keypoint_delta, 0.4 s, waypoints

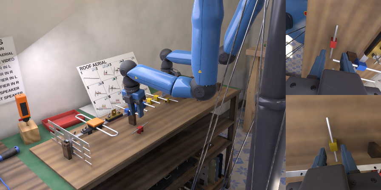R 114 593 1445, 0 100 0, 64 0 77, 36. L -51 544 1100, 10 99 14, -81 0 59, 36. Base. Camera 666, -2 38 92, 100 4 0

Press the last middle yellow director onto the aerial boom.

R501530499 L500500500500500500500500500 B500500500
